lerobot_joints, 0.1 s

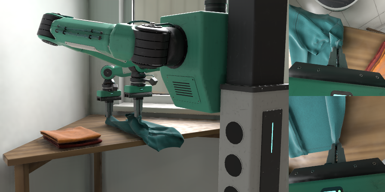R joints 85 0 -100 53 91 -79 54, 705 51 50, 0 0 -100, 1 100 0, 3. L joints 101 27 -112 124 89 -71 94, 421 68 97, 0 1 -100, 2 100 1, 3. Torso joints 530. Base. Camera -809 863 347, 82 -55 -12, -56 -83 1
{"right_j1.pos": 84.9, "right_j2.pos": 0.0, "right_j3.pos": -99.7, "right_j4.pos": 53.2, "right_j5.pos": 91.5, "right_j6.pos": -78.9, "right_j7.pos": 54.2, "right_grip.pos": 3, "left_j1.pos": 101.2, "left_j2.pos": 26.7, "left_j3.pos": -112.5, "left_j4.pos": 123.9, "left_j5.pos": 88.8, "left_j6.pos": -70.5, "left_j7.pos": 94.2, "left_grip.pos": 3, "t1.pos": 530.2, "forward.pos": 0.0, "left.pos": 0.0, "turn_left.pos": 0.0}

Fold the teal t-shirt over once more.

{"right_j1.pos": 84.9, "right_j2.pos": 1.5, "right_j3.pos": -99.6, "right_j4.pos": 54.7, "right_j5.pos": 91.2, "right_j6.pos": -79.0, "right_j7.pos": 54.2, "right_grip.pos": 1, "left_j1.pos": 100.2, "left_j2.pos": 22.3, "left_j3.pos": -110.9, "left_j4.pos": 121.3, "left_j5.pos": 89.6, "left_j6.pos": -71.0, "left_j7.pos": 105.7, "left_grip.pos": 1, "t1.pos": 530.3, "forward.pos": 0.0, "left.pos": 0.0, "turn_left.pos": 0.0}
